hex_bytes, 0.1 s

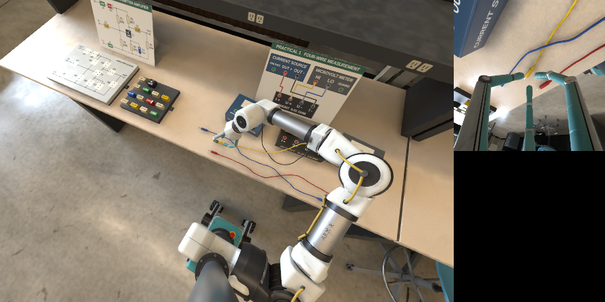R -29 800 363, -35 93 12, -25 4 -97, 28, tips 0 -20 200, 17 10 200, -18 10 199. Base. Camera 849, 0 93 36, 100 0 0

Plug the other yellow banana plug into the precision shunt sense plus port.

81E7FF85D800800800D75800800800800800800800800800800800800
